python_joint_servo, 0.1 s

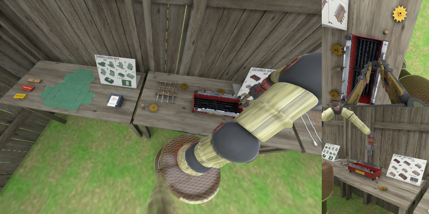R joints 60 12 29 88 1 50 -144, 316 -497 224, 1 1 -100, -99 13 -1, 24. Torso joints 269. Base. Camera 38 174 923, 46 -8 -88, -18 -98 0
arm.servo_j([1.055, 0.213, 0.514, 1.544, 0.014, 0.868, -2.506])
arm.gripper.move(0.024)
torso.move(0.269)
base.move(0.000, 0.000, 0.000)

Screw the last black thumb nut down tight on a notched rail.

arm.servo_j([1.137, 0.232, 0.535, 1.548, -0.003, 0.825, -2.682])
arm.gripper.move(0.000)
